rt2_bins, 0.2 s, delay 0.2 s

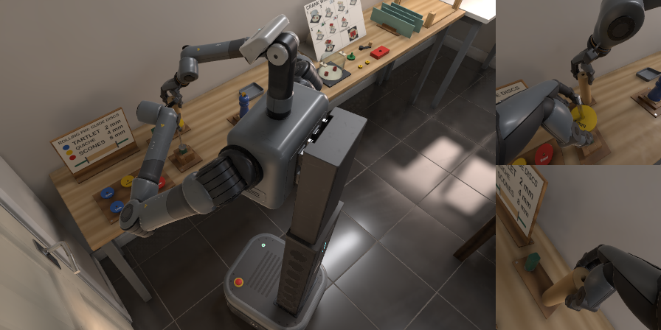R 656 -184 966, 1 0 -100, 100 7 1, 45, tips 17 13 124, 26 75 124, 6 74 125, -13 40 67. L 524 -51 1026, -23 -36 -90, -91 40 7, 34, tips 17 -10 124, 26 -77 125, 6 -44 65, -13 -42 58. Base. Camera -250 593 1974, 35 -51 -78, -84 -54 -2

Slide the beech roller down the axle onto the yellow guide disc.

0 128 128 128 128 128 128 188 130 151 122 127 117 126 128 118 124 128 128 126 128 128 96 128 128 128 205 128 128 128 128 128 128 128 128 128 128 128 128 128 128 128
